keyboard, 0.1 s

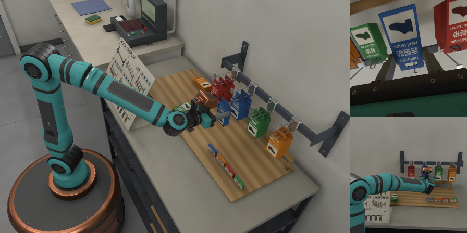R 216 808 903, 88 7 48, -48 -1 88, 56. Base. Camera 1031, 2 69 73, 100 -3 0

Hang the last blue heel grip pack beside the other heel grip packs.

> r1 x8
